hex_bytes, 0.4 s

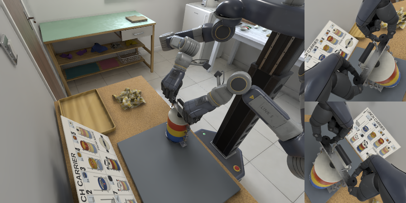R 104 499 546, 0 100 0, -61 0 -79, 10, tips 13 26 124, 17 59 125, 6 45 70, -10 42 62, -22 40 56. L 164 500 419, 0 100 0, 100 0 -4, 11, tips 15 -26 124, 16 -59 126, 6 -45 63, -10 -43 56, -22 -42 51. Base. Camera 707, 1 69 72, 100 -2 0

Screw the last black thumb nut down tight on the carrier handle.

800800800800800800D267E07118347E48FB83B800800800800800800800800800800800800800800800FFF800800800800800800800800800800800800800800800800800800
